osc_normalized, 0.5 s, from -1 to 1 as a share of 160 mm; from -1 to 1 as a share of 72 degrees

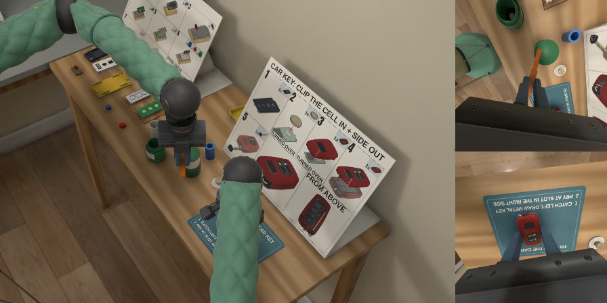R 749 -195 38, -2 2 -100, -30 95 2, 39. L 692 1 113, -4 0 -100, 93 -38 -3, 11. Base. Camera 423 -793 1116, 29 58 -76, 90 -43 1

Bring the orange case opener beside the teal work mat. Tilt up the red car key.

[0.004, 0.007, 0.140, 0.131, 0.230, -0.490, 0.43, -0.140, -0.240, -0.198, -0.028, 0.005, -0.590, 0.88, 0.000, 0.000, 0.000]
